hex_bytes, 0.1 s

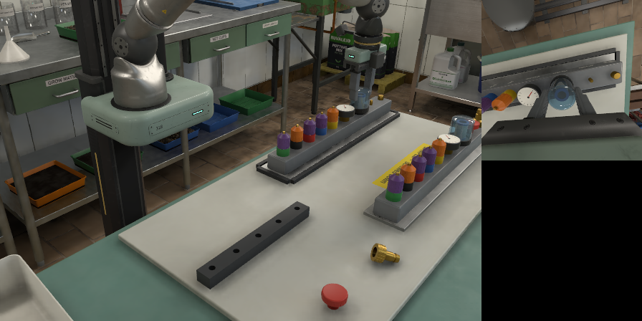R 308 433 1154, 0 100 0, 76 0 65, 47. Camera 542, 0 48 88, 100 0 0

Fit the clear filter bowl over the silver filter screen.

7FE8068017FE800A99AA8
